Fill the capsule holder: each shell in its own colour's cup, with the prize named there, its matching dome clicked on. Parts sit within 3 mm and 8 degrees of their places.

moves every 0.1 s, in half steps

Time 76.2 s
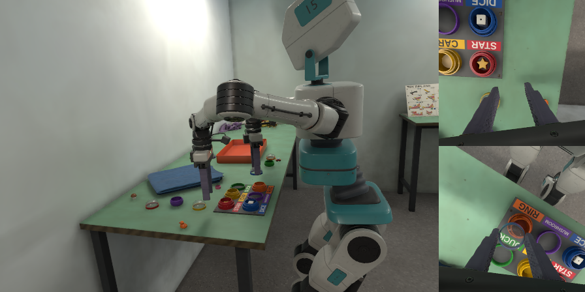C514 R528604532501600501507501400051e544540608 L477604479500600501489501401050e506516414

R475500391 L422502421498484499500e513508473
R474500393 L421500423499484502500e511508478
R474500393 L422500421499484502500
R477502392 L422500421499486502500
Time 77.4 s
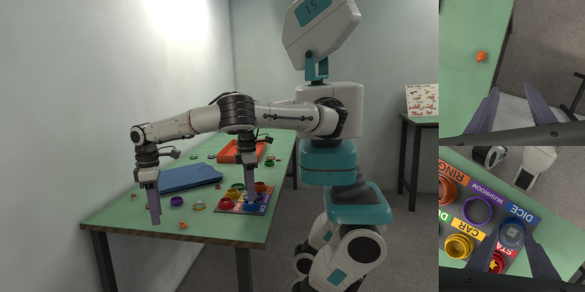C514 R517611488500600500507500400051e530543562 L441604446500600500513500401050e506523411

hold
R500506500
R501512498
R501514498
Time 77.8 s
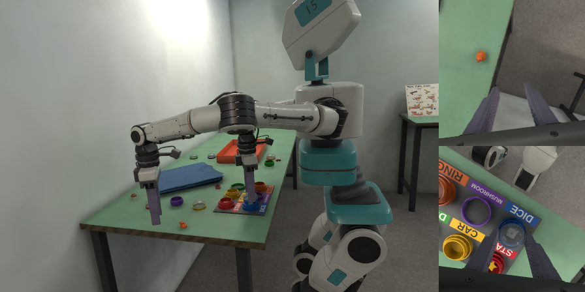C514 R517612488500600500507500400051e530544562 L441604446500600500513500401050e506523411

R500514500
R500510500
R500506500
R500504500
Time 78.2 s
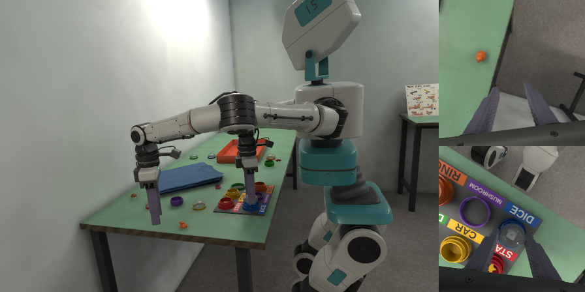C514 R517614488500600500507500400051e530545562 L441604446500600500513500401050e506523411

hold
hold
R500502500500500500510
R500502500500500500509
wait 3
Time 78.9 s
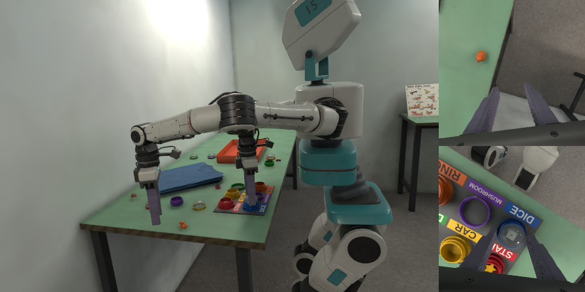C514 R517615488500600500507500400060e530545562 L441604446500600500513500401050e506523411

hold
R500488500
R500470500
R500462500
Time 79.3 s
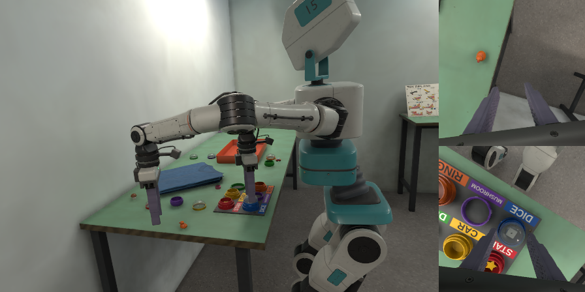C514 R517612488500600500507500400060e530543562 L441604446500600500513500401050e506523411

R500466500
R500478500500500500460
R498492499500500500460
R498502499500500500460
